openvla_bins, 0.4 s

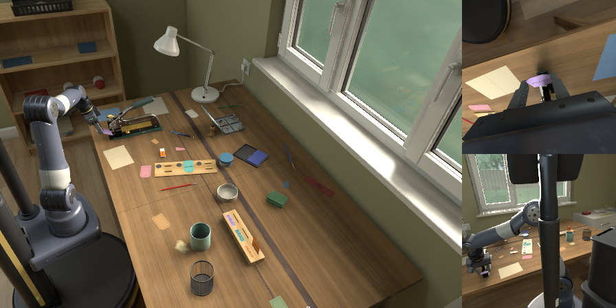R -646 -125 1751, 21 65 73, -44 -61 66, 47. Base. Camera 1929, 5 -75 -66

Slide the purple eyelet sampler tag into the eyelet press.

121 132 130 139 145 110 85 128 128 128
